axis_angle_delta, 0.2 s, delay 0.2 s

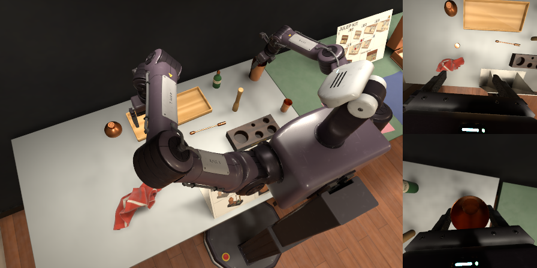R 707 -316 115, 28 8 -96, 27 -96 0, 79. L 405 377 436, 0 0 -100, 0 -100 0, 110. Base. Camera -97 488 1260, 41 -25 -88, -42 -90 6

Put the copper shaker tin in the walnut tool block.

right position: 0.0 0.0 0.0; rotation: -0.92 -0.39 0.02 0.5; gripper: 6.9
left position: 0.0 0.0 0.0
base: 0.0 0.0 0.0
